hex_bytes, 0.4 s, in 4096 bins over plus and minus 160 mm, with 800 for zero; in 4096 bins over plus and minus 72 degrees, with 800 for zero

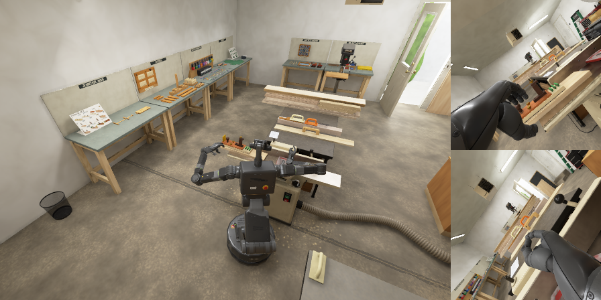R 653 1281 1747, -34 -6 94, 94 2 34, 0, tips 33 78 94, 29 110 121, 5 40 64, -10 38 59, -22 37 55. L -53 1278 1738, 44 78 44, -54 62 -57, 58, tips 15 -10 124, 21 -83 125, 4 -83 125, -12 -84 121, -28 -85 110. Base. Camera 2289, -1 59 80, 100 1 0

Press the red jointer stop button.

6B38173DA83D72B7E1FFF8008008008008008008008008008008008008008008008078007FA800800800661800800800800800800800800800800800800800800800800800800
